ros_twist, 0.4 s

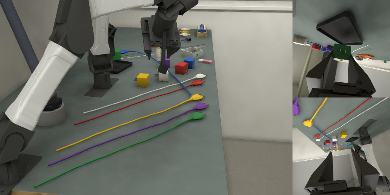R 314 148 981, -32 70 -64, -91 -42 -1, 56. L 19 511 876, 60 47 -65, -61 79 0, 49. Camera 553 -894 1297, -24 89 -39, 97 26 -1

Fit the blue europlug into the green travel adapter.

right_twist: {linear: {x: 0.000, y: 0.000, z: 0.000}, angular: {x: 0.00, y: 0.00, z: 0.00}}
right_gripper: {position: 0.056}
left_twist: {linear: {x: -0.002, y: 0.003, z: -0.033}, angular: {x: -0.01, y: -0.01, z: -0.03}}
left_gripper: {position: 0.039}
